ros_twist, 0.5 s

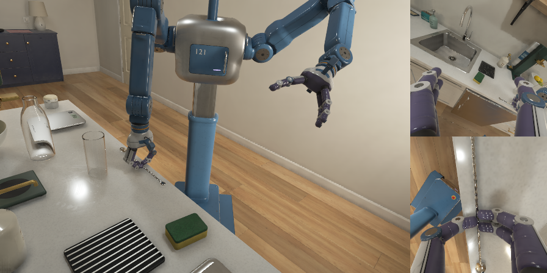R 503 -211 0, 0 -1 -100, 71 -70 0, 0, tips 0 -10 129, 12 6 130, -12 6 130. L 637 239 332, 70 -59 -39, -46 -80 38, 126, tips 0 75 145, 12 -74 147, -12 -74 147. Camera 1294 -7 548, -89 2 -46, -2 100 9

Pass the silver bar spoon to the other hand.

right_twist: {linear: {x: 0.004, y: 0.003, z: 0.025}, angular: {x: 0.02, y: -0.01, z: 0.00}}
right_gripper: {position: 0.000}
right_thumb: {thumb_x: 0.000, thumb_y: 0.004, thumb_z: -0.002}
right_index: {index_x: 0.000, index_y: -0.002, index_z: -0.001}
right_middle: {middle_x: 0.000, middle_y: -0.002, middle_z: -0.001}
left_twist: {linear: {x: 0.010, y: -0.028, z: -0.002}, angular: {x: -0.01, y: 0.00, z: -0.08}}
left_gripper: {position: 0.105}
left_thumb: {thumb_x: 0.000, thumb_y: -0.029, thumb_z: 0.000}
left_index: {index_x: 0.000, index_y: 0.031, index_z: 0.000}
left_middle: {middle_x: 0.000, middle_y: 0.031, middle_z: 0.000}
